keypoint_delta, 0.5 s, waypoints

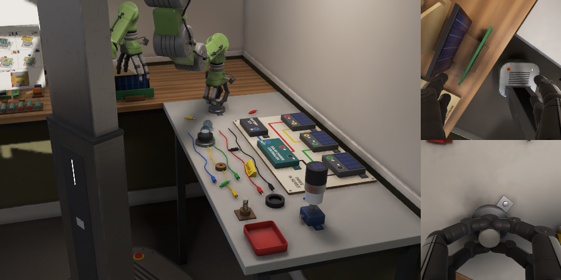R 24 778 1959, 0 100 0, -61 0 -79, 0, tips 19 -8 130, 18 8 129, -18 5 130, -18 -8 130. L -324 670 2030, 0 100 0, 71 0 -70, 126, tips 18 74 147, 18 -74 147, -18 -74 147, -18 74 147. Base. Camera 807, 0 43 90, 100 0 0

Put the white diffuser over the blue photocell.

R500501500521499527479499472t499482501i500517501m500520501r500482501 L500500500500500500500500500 B500500500
